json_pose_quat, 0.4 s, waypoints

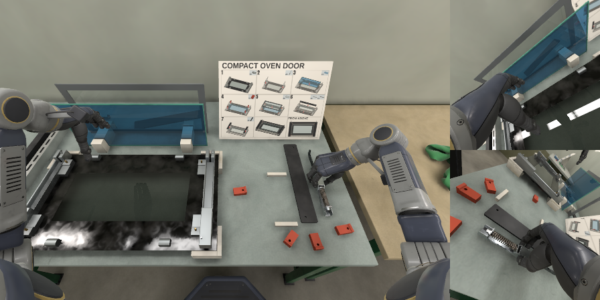R 453 -327 845, 0 0 -100, 0 100 0, 18, tips 15 29 125, 24 62 125, 6 62 125, -10 41 66, -22 39 59. L 480 357 1037, 0 0 -100, -100 0 0, 96, tips 15 12 123, 21 -106 124, 4 -106 125, -13 -107 122, -28 -104 102. Base. Head 0 51. Camera 109 0 1456, 62 0 -78, 0 -100 0
{"right": {"position": [0.453, -0.327, 0.845], "rotation": [0.000, -0.002, 1.000, -0.001], "gripper": 0.018, "thumb": [0.015, 0.029, 0.125], "index": [0.024, 0.062, 0.125], "middle": [0.006, 0.062, 0.125], "ring": [-0.010, 0.041, 0.066], "little": [-0.022, 0.039, 0.059]}, "left": {"position": [0.480, 0.357, 1.037], "rotation": [0.001, 0.707, -0.707, -0.001], "gripper": 0.096, "thumb": [0.015, 0.012, 0.123], "index": [0.021, -0.106, 0.124], "middle": [0.004, -0.106, 0.125], "ring": [-0.013, -0.107, 0.122], "little": [-0.028, -0.104, 0.102]}, "base": [0.000, 0.000, 0.000], "head": [-0.001, 0.895]}

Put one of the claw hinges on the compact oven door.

{"right": {"position": [0.453, -0.328, 0.847], "gripper": 0.001, "thumb": [0.018, 0.058, 0.113], "index": [0.022, 0.048, 0.120], "middle": [0.005, 0.049, 0.119], "ring": [-0.010, 0.041, 0.062], "little": [-0.021, 0.040, 0.056]}}
